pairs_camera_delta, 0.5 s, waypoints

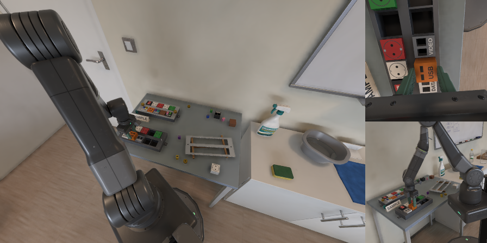R -305 75 809, 0 64 77, -30 73 -61, 41. Base. Head -43 50. Camera 737, 0 -64 -76

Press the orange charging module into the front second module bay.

position x=+1 y=+12 z=+14 rotation rx=+0.0 ry=+0.2 rz=+0.0 grip=-11 | base forward=+0 left=+0 turn_left=+0.0
